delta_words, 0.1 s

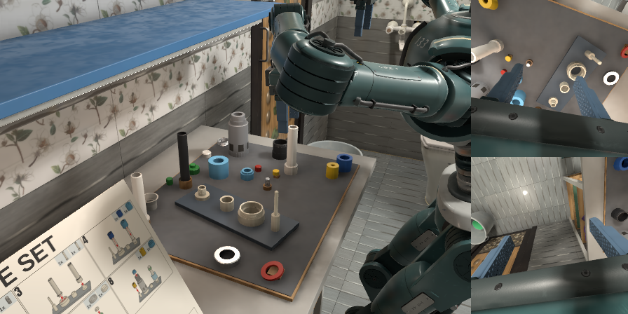R 372 236 1282, 0 100 0, -45 0 -89, 110. L 111 347 851, 6 100 0, -38 3 -93, 74. Base. Camera 1427, -1 46 89, 100 1 0

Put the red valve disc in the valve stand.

R right 0 tipaway 0 L left 10 down 20 near 49 ccw 4 tipright 2 close 17 B500500500
